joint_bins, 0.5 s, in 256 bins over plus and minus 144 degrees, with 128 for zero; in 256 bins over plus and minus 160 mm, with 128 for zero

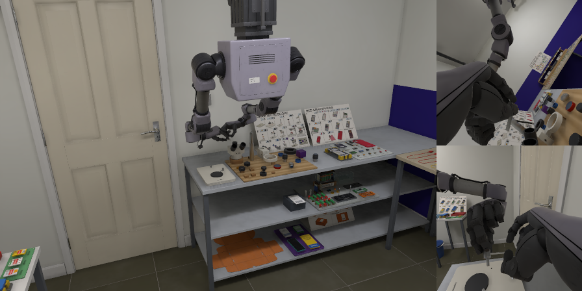R joints 34 -2 47 68 -91 -58, 495 -25 1013, -47 55 -69, 44 82 36, 4, tips 15 33 108, 22 60 109, 5 44 74, -11 40 66, -27 38 59. L joints 23 -2 55 88 -98 -124, 451 -9 1013, 10 -84 -54, 39 53 -75, 5, tips 15 -37 125, 21 -55 125, 5 -58 126, -12 -43 56, -28 -40 51. Torso joints 762. Base. Camera -1375 619 1639, 90 -28 -33, -31 -95 -5

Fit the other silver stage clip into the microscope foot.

128 128 130 128 127 129 11 128 128 128 128 128 128 128 128 128 128 128 128 128 128 128 128 128 128 128 128 128 0 128 128 128 128 128 128 128 128 128 128 128 128 128 128 128 128 128 128 128
